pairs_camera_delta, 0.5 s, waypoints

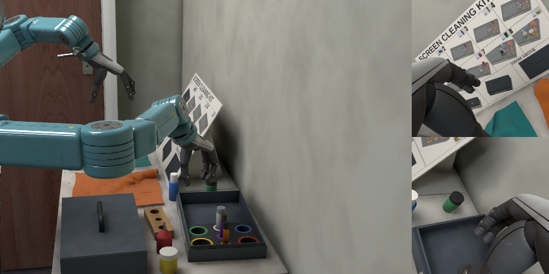R -24 103 1400, -5 94 34, 73 -19 65, 44, tips 15 17 124, 21 76 125, 4 76 125. L -275 -115 1639, -3 94 33, -92 10 -39, 96, tips 15 12 123, 21 -106 124, 4 -106 125. Base. Camera 665, 3 -94 -33

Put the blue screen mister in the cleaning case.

R: position x=-63 y=-28 z=+97 rotation rx=-0.9 ry=+0.4 rz=-1.0 grip=+1 thumb thumb_x=+0 thumb_y=+0 thumb_z=+0 index index_x=+0 index_y=+0 index_z=+0 middle middle_x=+0 middle_y=+0 middle_z=+0 | L: position x=+0 y=+0 z=+0 rotation rx=+0.0 ry=+0.0 rz=-0.1
